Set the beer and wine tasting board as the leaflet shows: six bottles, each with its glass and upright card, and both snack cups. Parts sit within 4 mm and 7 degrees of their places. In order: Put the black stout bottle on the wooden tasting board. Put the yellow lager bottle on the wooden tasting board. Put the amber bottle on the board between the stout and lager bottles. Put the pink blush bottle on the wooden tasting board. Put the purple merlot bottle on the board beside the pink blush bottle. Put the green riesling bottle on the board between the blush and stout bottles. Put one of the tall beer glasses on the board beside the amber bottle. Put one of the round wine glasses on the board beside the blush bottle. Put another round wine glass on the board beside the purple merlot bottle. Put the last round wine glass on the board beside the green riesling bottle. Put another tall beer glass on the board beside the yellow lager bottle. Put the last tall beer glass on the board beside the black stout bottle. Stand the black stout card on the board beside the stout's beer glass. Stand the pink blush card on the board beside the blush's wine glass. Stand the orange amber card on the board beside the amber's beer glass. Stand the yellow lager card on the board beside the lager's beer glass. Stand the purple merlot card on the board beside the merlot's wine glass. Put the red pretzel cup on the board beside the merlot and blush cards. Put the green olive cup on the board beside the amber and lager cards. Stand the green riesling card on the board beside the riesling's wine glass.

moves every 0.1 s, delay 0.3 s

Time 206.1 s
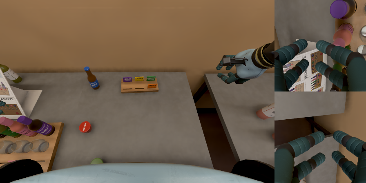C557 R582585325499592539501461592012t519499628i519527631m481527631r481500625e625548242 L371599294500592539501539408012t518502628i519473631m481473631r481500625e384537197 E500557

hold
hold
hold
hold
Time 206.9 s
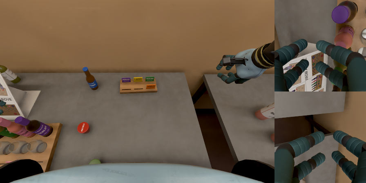C557 R582585326500592539501461592012t519499628i519527631m481527631r481500625e627548244 L372599294500592539501539408012t518502628i519473631m481473631r481500625e386537199 E500557

L524507512
L537512524
L544515534500499500500
L551517538
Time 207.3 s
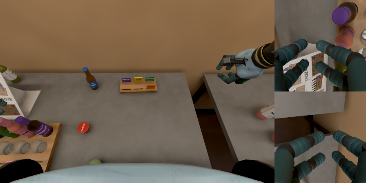C557 R582585326500592539501461592012t519499628i519527631m481527631r481500625e627548244 L373599295500592539501539408012t518502628i519473631m481473631r481500625e386537199 E500557

L556517538
L558516536
L560515535
L561514532
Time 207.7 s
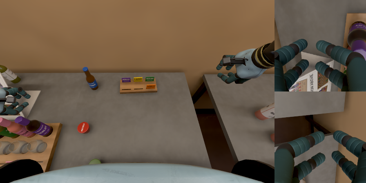C557 R582585326500592539501461592012t519499628i519527631m481527631r481500625e627548244 L386604305499592538501538408012t518502628i519473631m481473631r481500625e379537209 E500557

L563514529501499500500
L565514524
L566514519
L567514513
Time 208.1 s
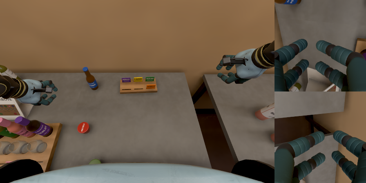C557 R582585326500592539501461592012t519499628i519527631m481527631r481500625e627548244 L408610318499593538501538407012t518502628i519473631m481473631r481500625e373542229 E500557

L568515509e517529564
L569516505e524528564
L569516505
L568517507501499500500
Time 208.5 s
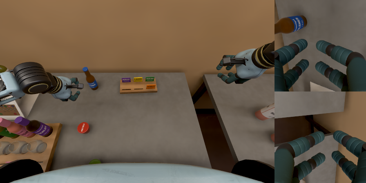C557 R582585325500592539501461592012t519499628i519527631m481527631r481500625e627548243 L430615325499592538502538408012t518502628i519473631m481473631r481500625e373553251 E500557

L567517512
L565517517
L564516520
L564516522e557519540
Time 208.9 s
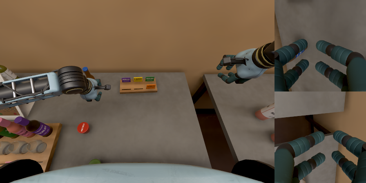C557 R582585325500592539501461592012t519499628i519527631m481527631r481500625e627548243 L454621327498592538503538408012t518502628i519473631m481473631r481500625e383563273 E500557

L564517523500500499500e560515535
L564517523e561513529
L563516523e563511524
L563516523501500499500e565510518
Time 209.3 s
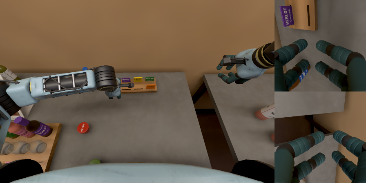C557 R582585325500592539501461592012t519499628i519527631m481527631r481500625e627548243 L475627335498592538503539408012t518502628i519473631m481473631r481500625e401572290 E500557

L562517524e567508513
L562518524501500499500e568506507
L559518523e568504501
L549518518501500499500e560503497
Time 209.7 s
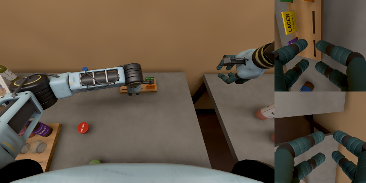C557 R582585325500592539501461592012t519499628i519527631m481527631r481500625e627548243 L497633343497592538504538408012t518502628i519473631m481473631r481500625e423576299 E500557

L536517513e547502494
L521512508
hold
hold
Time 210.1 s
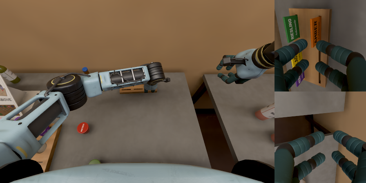C557 R582585325500592539501461592012t519499628i519527631m481527631r481500625e626548243 L516639350497592538504538408012t518502628i519473631m481473631r481500625e446577300 E500557

L498500500
hold
hold
hold
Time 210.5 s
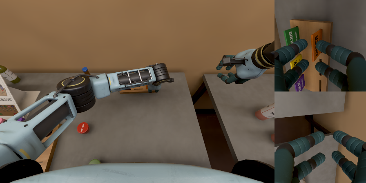C557 R581585325500592539501461592012t519499628i519527631m481527631r481500625e626548243 L521642352498592539505539408012t518502628i519473631m481473631r481500625e453578299 E500557

hold
L497500499
hold
hold
hold
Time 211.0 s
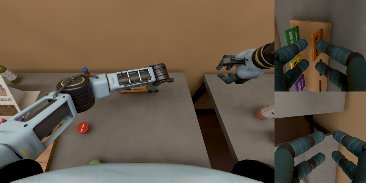C557 R582585325500592539501461592012t519499628i519527631m481527631r481500625e626548243 L520642352498592539504539408012t518502628i519473631m481473631r481500625e453578299 E500557

hold
L498508504
L498517508
L498520509
L499517507
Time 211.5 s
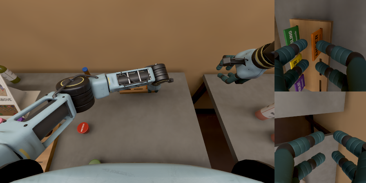C557 R582585325500592539501461592012t519499628i519527631m481527631r481500625e626548243 L520642352498592539504539408012t518502628i519473631m481473631r481500625e452578299 E500557

L499510504
hold
hold
hold
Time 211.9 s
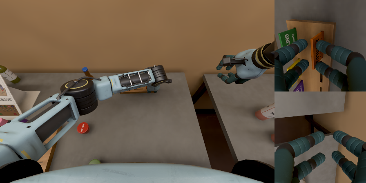C557 R582585325500592539501461592012t519499628i519527631m481527631r481500625e626548243 L520647355498592539504539408012t518502628i519473631m481473631r481500625e455579297 E500557

Li500509500m500508500
Li500508501m500508501
Li500508501m500508501
Li500509500m500508500
Li500510499m500510499
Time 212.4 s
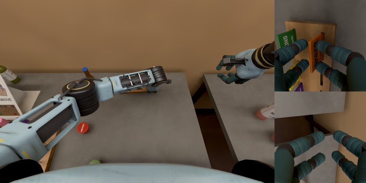C557 R582585325500592539501461592012t519499628i519527631m481527631r481500625e626548243 L520649356498592539504539408011t518502628i519474631m481474631r481500625e456580297 E500557

Li500510499m500510499
Lt501499500i500510499m500510499
Li500510498m500510499r500498500
Lt501497500i500512498m500511498r500496500
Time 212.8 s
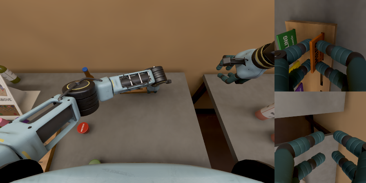C557 R582585325500592539501461592012t519499628i519527631m481527631r481500625e626548243 L520649356498592539504539408001t518502628i519484632m481484632r481500625e456580297 E500557

Lt501495498i500511497r500494499
Lt501493498r500491498
Lt500492496r500490496
hold
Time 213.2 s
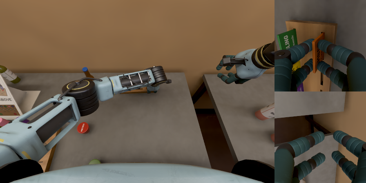C557 R582585325500592539501461592012t519499628i519527631m481527631r481500625e626548243 L520649356498592539504539408000t519503629i519488633m481487633r481502627e456580297 E500557

hold
L499488499
L498473499500500499500
L493455498
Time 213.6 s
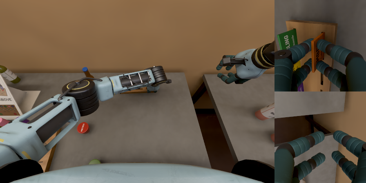C557 R582585325500592539501461592012t519499628i519527631m481527631r481500625e626548243 L520649356498592539504539408000t519502629i519487634m481486634r481500627e456580297 E500557

L485445496500500499500e472481514
L473442493e462479514
L461446490500500499500
L450454488
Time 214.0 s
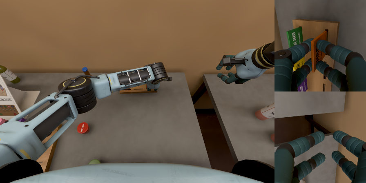C557 R581585325500592539501461592012t519499628i519527631m481527631r481500625e626548243 L519642355498592539505539408000t519501629i519487634m481486634r481500627e453578299 E500557

L442464486
L437473485
L434480484e438492487
L432486483499500500500e436492480
